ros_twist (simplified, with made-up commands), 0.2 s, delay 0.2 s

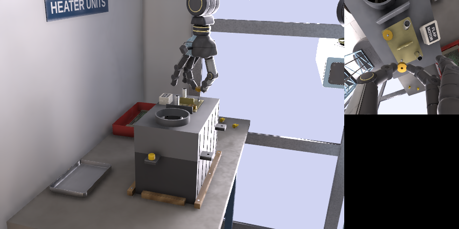R 553 24 304, 0 -1 -100, 89 -46 1, 21, tips 0 -22 176, 30 95 176, 0 22 178, -30 95 176. Base. Camera 276 1221 651, 28 -89 -35, -95 -30 2

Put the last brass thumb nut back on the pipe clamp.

twist: {linear: {x: -0.001, y: 0.001, z: -0.053}, angular: {x: 0.00, y: 0.00, z: 0.00}}
gripper: {position: 0.007}
thumb: {thumb_x: 0.000, thumb_y: 0.000, thumb_z: 0.000}
index: {index_x: 0.000, index_y: 0.000, index_z: 0.000}
middle: {middle_x: 0.000, middle_y: 0.000, middle_z: 0.000}
ring: {ring_x: 0.000, ring_y: 0.000, ring_z: 0.000}
cmd_vel: {linear: {x: 0.000, y: 0.000}, angular: {z: 0.00}}
